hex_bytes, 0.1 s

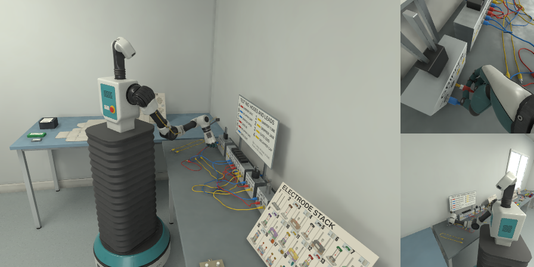R 144 802 1777, 32 85 41, 21 36 -91, 2, tips 19 34 106, 19 56 108, 7 46 62, -10 44 56, -22 43 51. Base. Camera 846, 1 37 93, 100 -4 0

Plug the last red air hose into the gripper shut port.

80D804806800800800FFF800800800800800800800800800800800800800800800800800800
